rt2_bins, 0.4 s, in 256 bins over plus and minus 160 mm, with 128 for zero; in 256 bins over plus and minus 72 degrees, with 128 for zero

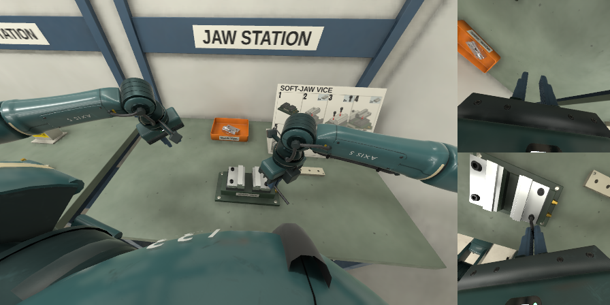R 393 -10 117, 4 5 -100, 75 -67 0, 5. L 405 340 174, 36 11 -93, -76 61 -22, 24. Base. Head 20 46. Camera 105 28 520, 65 24 -72, 35 -94 0

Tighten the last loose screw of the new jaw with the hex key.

0 129 130 130 124 131 126 255 128 128 128 128 128 128 199 128 128 128 128 128
